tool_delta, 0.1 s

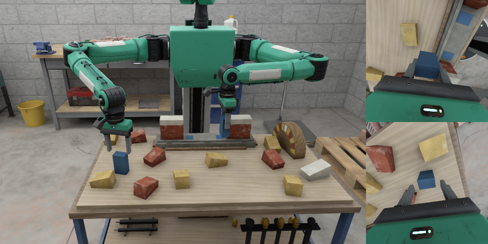R -244 536 884, 1 100 0, -97 1 24, 70. L 179 492 1025, 0 100 -1, -11 1 99, 49. Base. Camera 661, 0 43 90, 100 0 0

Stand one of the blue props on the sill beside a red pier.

R499499499500500499500 L500557516500500508490 B500500500
